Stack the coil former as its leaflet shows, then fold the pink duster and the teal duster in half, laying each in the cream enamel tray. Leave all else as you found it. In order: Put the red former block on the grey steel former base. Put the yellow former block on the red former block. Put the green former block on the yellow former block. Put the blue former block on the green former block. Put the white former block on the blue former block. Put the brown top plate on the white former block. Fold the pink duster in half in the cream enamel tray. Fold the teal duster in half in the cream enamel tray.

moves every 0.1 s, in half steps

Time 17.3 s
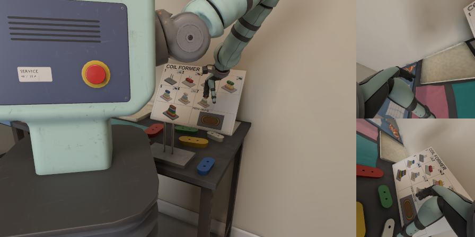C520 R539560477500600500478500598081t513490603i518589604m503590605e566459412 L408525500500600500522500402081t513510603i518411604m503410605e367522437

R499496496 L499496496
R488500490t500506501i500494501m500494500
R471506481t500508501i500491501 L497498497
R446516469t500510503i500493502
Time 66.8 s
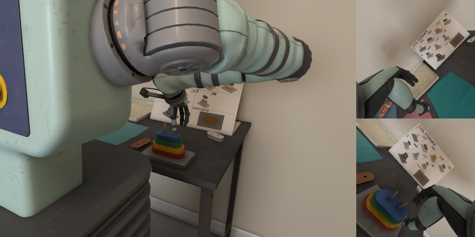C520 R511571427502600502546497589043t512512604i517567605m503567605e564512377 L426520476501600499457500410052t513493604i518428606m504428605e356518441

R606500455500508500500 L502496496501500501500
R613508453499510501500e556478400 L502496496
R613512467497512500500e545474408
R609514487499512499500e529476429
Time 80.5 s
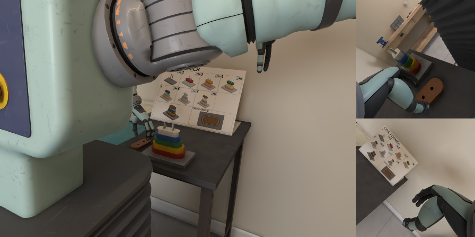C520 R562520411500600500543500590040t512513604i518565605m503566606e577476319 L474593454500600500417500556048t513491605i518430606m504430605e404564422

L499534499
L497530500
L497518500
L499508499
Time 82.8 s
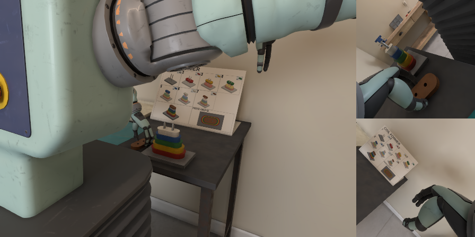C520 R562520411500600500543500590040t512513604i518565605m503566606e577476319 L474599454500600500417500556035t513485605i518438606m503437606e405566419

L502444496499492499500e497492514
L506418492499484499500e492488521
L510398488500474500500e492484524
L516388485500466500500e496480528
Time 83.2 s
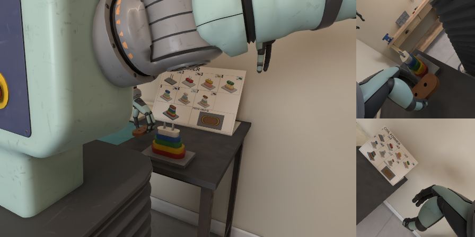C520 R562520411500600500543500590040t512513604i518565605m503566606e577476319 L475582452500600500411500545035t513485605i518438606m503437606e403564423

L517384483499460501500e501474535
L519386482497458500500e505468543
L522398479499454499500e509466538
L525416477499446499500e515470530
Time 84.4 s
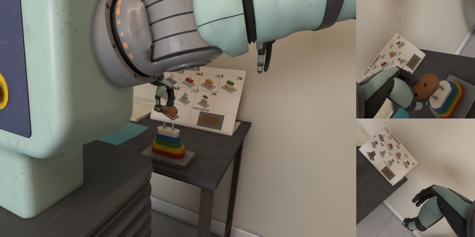C520 R562520411500600500543500590040t512513604i518565605m503566606e577476319 L496560435500600500444500417035t513485605i518438606m503437606e420553431

L510532488499470499500e514490503
L503518494499488499500e504490507
L497508497500496500500e498494507
Lt502483497i499511498m501507498
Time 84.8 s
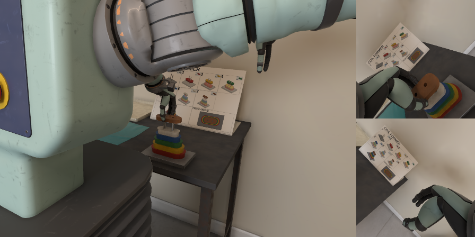C520 R562520411500600500543500590040t512513604i518565605m503566606e577476319 L498565433500600501456501410035t513485605i518438606m503437606e422552431

hold
L499496499
hold
L499500499
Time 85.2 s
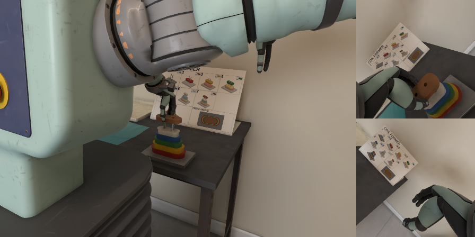C520 R562520411500600500543500590040t512513604i518565605m503566606e577476319 L498565433500600500456500410035t514485605i518438606m504438605e422552431

L500504497501500501500e501490510
L497506497e500486514
L497508497e497488514
L499508499e496490510
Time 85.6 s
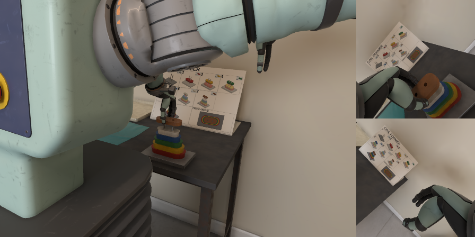C520 R562520411500600500543500590040t512513604i518565605m503566606e577476319 L498567433499600501456501410035t514485605i518438606m504438605e422550434

L497506500e497496506
L496506498e497500503
L496504498e497500500
hold
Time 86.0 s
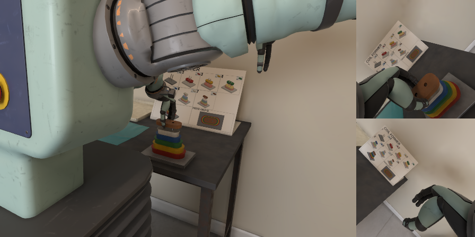C520 R562520411500600500543500590040t512513604i518565605m503566606e577476319 L498569433499600501456501410035t514485605i518438606m504438605e421549434

hold
hold
L499504499
L499512499
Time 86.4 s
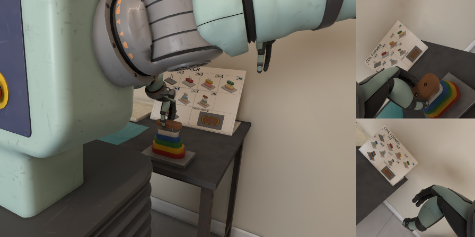C520 R562520411500600500543500590040t512513604i518565605m503566606e577476319 L498570433499600501456501410035t514485605i518438606m504438605e421549434

L499514499
L499512499t500487497i500508498m500505498
L497506497t500496500i500503500m500502500
Lt500501500i500499500m500499500
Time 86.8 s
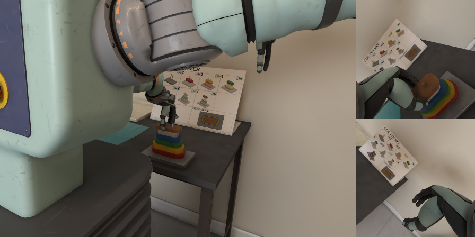C520 R562520411500600500543500590040t512513604i518565605m503566606e577476319 L498573433499600501456501410036t513486605i518438606m504438605e420550434

Li500498500m500499500
Lt501502500i500498500m500498500
Lt501502500i500498500m500498500
Lt500505500i500494500m500495500
Lt500503500i500495500
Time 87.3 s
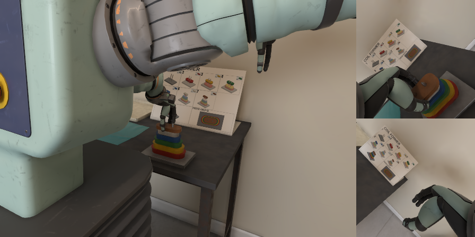C520 R562520411500600500543500590040t512513604i518565605m503566606e577476319 L498573433499600501456501410044t513490605i518433606m504433606e420550434

Lt499501500i500497500
hold
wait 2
L497484500
L497470500
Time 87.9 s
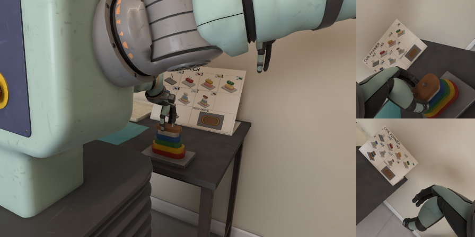C520 R562520411500600500543500590040t512513604i518565605m503566606e577476319 L498572433499600501456501410047t513490605i518431606m504431606e420550434

L499458499
L499450499
L497454497e517488503
L497466497e512480513
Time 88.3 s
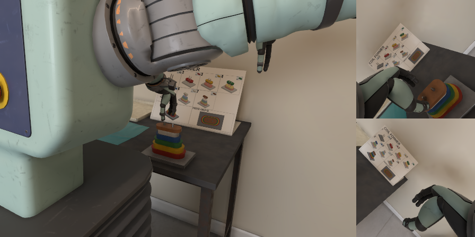C520 R562520411500600500543500590040t512513604i518565605m503566606e577476319 L498563433499600501456501410047t513490605i518431606m504431606e423548434

L499480499e507484513
Le503492506
hold
L496498498
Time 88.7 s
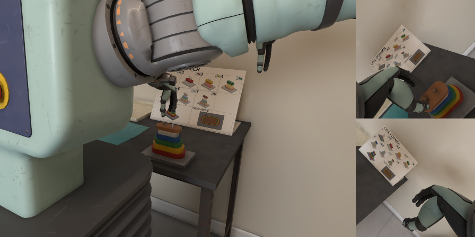C520 R562520411500600500543500590040t512513604i518565605m503566606e577476319 L499561433499600501456501410047t513490605i518431606m504431606e424546436

hold
hold
B500502500
B501508500
B503517499
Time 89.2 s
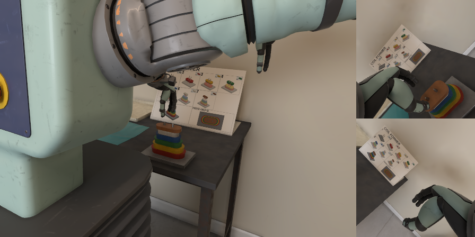C520 R562520411499600500543500590040t512513604i518565605m503566606e576476320 L498561433499600501456501410047t513490605i518431606m504431606e423546436

B504526499
B505534499
B507541500
B508548499
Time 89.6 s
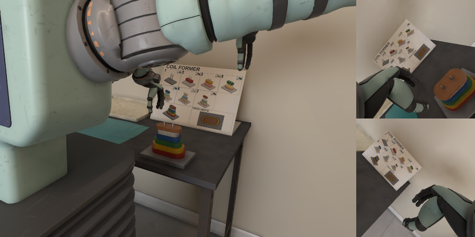C520 R549520420500600500544500590040t512513604i518565605m503566606e564476329 L485561442499600501456501410047t513490605i518431606m504431606e410546445

B509553499
B510558499
B510563499
B510565499
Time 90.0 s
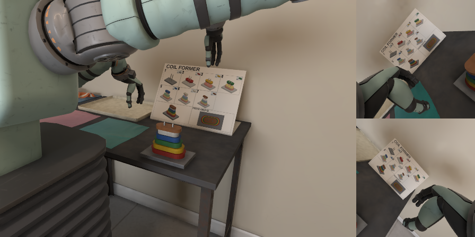C520 R528520434500600500544500590040t512513604i518565605m503566606e542476343 L465561457499600501456501410047t513490605i518431606m504431606e390546460

B511566499
B511567498
B510566498
B510564499
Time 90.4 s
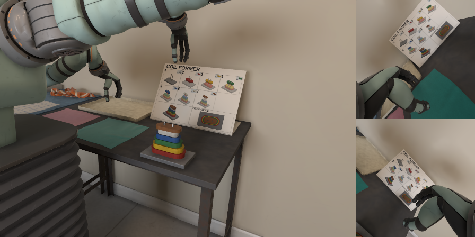C520 R503520451500600500544500590040t512513604i518565605m503566606e517476359 L440561474499600501455500411047t513490605i518431606m504431606e366546477

B510560499
B509556499
B508551499
B508545499
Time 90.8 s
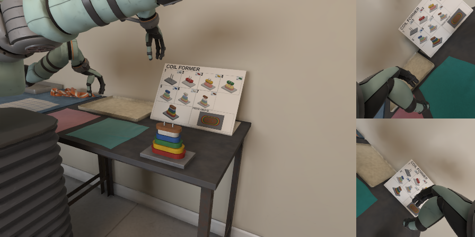C520 R482520466500600500545500589040t512513604i518565605m503566606e496476374 L419561489499600501455501411047t513490605i518431606m504431606e345546492

B507538499
B505530500
B503522500
B502513500
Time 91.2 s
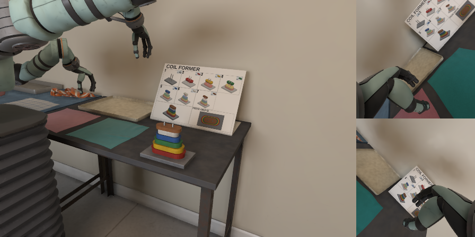C520 R471520475500600500545500589040t512513604i518565605m503566606e485476382 L407561497500600501455500411047t513490605i518431606m504431606e334546501

hold
hold
hold
hold
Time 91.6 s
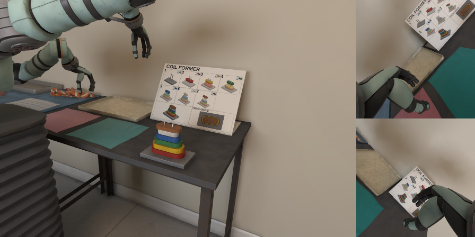C520 R471520475500600500545500589040t512513604i518565605m503566606e484476383 L408561497499600501455501411047t513490605i518431606m504431606e333546501

hold
hold
hold
hold
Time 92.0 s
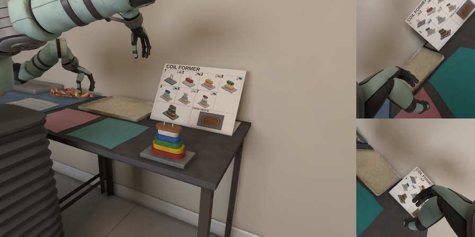C520 R470520475500600500545500589040t512513604i518565605m503566606e484476383 L407561498499600501455501411047t513490605i518431606m504431606e333546501

hold
hold
R483506505t500497500i500503500m500503499 L480502508t500503500i500497500m500497500
R464520512t500491500i500509500m500509499 L458510520t500509500i500491500m500491500
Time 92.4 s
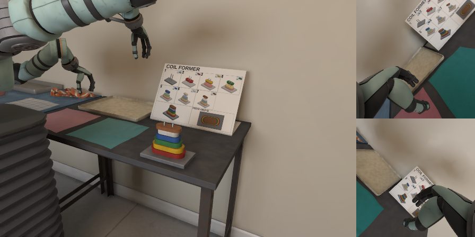C520 R470521475500600500545500589041t512513604i518566605m503566606e484477384 L406561498499600501455501411047t513490605i518431606m504431606e331547502

R441538523t500486500i500514500m500514499 L433522534t500512500i500489500m500489500
R424552531t500488500i500512500m500512500 L410530547
R411562535 L398534555500502500500
R407566536500502500500i500503500 L394536557
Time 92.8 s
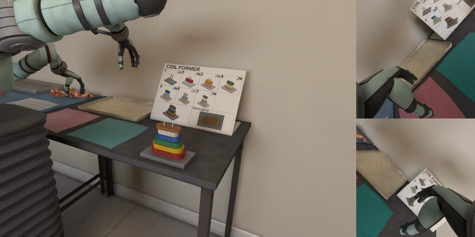C520 R454533482500600500545500589067t512500604i518579605m503580605e486481399 L388568508500600501454501411069t513502605i518420606m504420606e309549505

R407568536 L392538558
R406568534 L391538557499500499500
R406566534 L392536555e370462483
R407566536 L397536554500502500500
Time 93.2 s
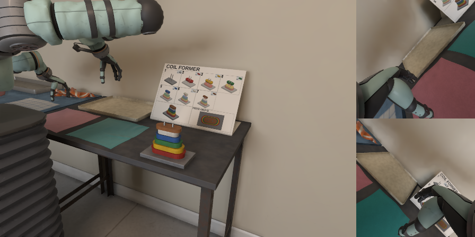C520 R434549490500600500546500589070t512498604i518581605m503580605e482491425 L364577521500600500454501411070t513503605i518420606m504420606e279543503

R409568534 L410540547
R409570534 L428540538
R410568533503502500500 L457534522
R411568535e422552577 L481524507
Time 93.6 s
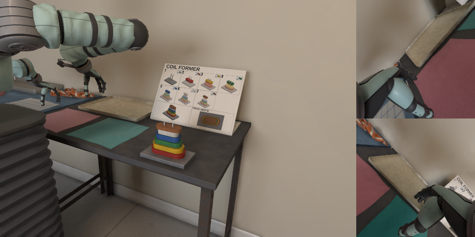C520 R413565499501600500546500589070t512498604i518581605m503580605e468504446 L348586530500600500453500412070t513503605i518420606m504420606e263538497

R411568535 L494510500
R413566533 L501500499
R427564528
R444558523
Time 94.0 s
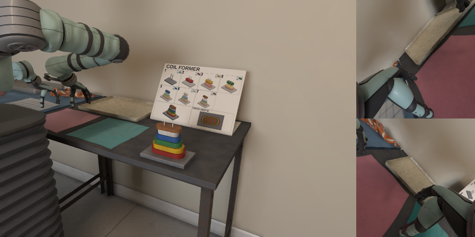C520 R394580507501600500547499588070t512498604i518581605m503580605e450515459 L347588531500600500453500412070t513503605i518420606m504420606e263538497

R467544512
R489528503
R499512499
hold
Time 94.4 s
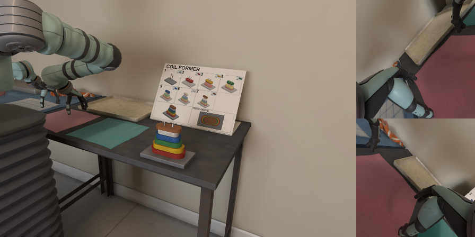C520 R389588508500600501547499589070t512498604i518581605m503580605e445521460 L348588531500600500453500412070t513503605i518420606m504420606e263538497

hold
hold
hold
hold
R504496499
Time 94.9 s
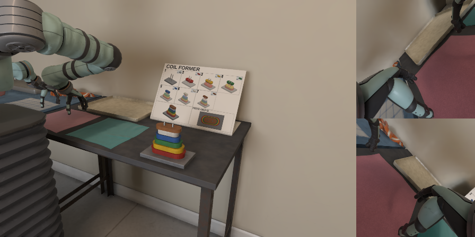C520 R390588509500600501546499589070t512498604i518581605m503580605e445521460 L348588531500600500453500412070t513503605i518420606m504420606e263538497

L503496497
R503496497
hold
hold
hold
